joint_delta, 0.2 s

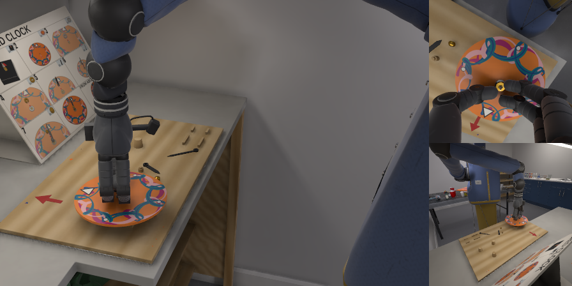R joints 108 -3 -104 101 -71 14 53, 607 246 64, 0 1 -100, -77 63 1, 5, tips 0 -16 159, 15 15 161, -15 8 158. Torso joints 591. Base. Camera -61 734 631, 57 -66 -49, -75 -67 3

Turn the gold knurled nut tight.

R480503522493466486744495t500505497i500493497m500500500 B500500500
